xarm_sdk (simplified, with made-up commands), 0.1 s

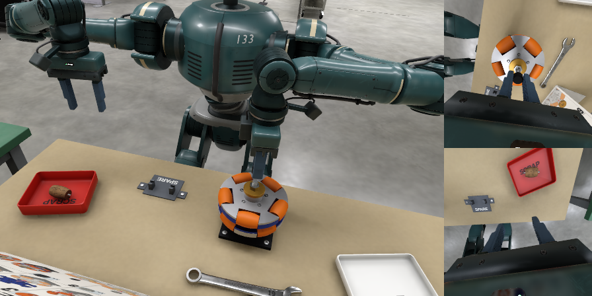R 326 -263 1021, 0 0 -100, 17 -99 0, 58. L 380 153 978, 0 0 -100, 99 15 0, 20. Base. Camera 837 174 1369, -78 -17 -61, -25 97 5
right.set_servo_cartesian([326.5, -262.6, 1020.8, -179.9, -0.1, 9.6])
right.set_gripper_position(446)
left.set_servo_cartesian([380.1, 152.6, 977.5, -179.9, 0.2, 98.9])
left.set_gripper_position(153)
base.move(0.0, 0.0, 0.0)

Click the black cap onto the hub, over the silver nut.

left.set_servo_cartesian([380.1, 152.7, 967.5, -179.9, 0.2, 98.9])
left.set_gripper_position(2)
base.move(-0.1, 0.0, 0.0)
